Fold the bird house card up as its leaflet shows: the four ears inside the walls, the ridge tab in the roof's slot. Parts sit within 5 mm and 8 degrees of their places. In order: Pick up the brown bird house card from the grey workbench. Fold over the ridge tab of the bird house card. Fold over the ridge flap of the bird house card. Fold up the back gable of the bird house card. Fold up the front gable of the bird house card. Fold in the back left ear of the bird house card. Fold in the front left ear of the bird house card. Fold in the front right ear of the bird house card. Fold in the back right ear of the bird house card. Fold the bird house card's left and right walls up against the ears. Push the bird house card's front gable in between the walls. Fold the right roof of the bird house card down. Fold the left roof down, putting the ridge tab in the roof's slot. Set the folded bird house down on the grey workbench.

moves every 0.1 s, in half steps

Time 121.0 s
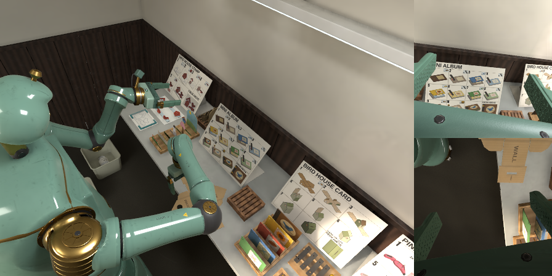C546 R491720396509599489578500563110e508660334 L477649457588521544544500410110e391699437

B531551478
B531551478
B531552479
B530551479
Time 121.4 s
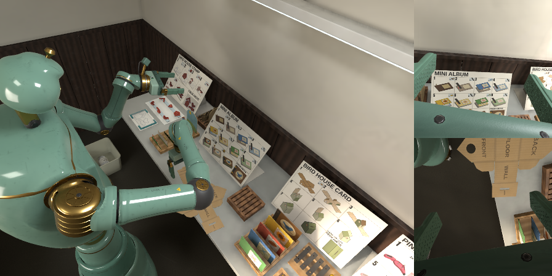C546 R490720413508599489581500558110e502660352 L479649474590521538539500408110e392699462

B530550479
B529549479
B528548480
B527546481
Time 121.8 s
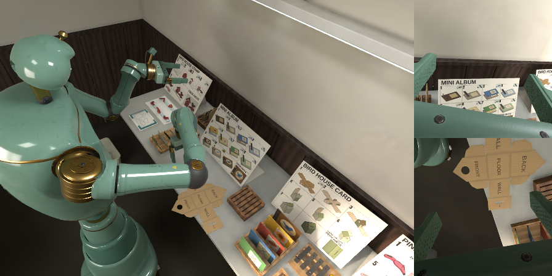C546 R489720433507599488585500553110e498660369 L483649495592521532533500406110e395699486

B527544482
B525541483
B523539484
B521536485
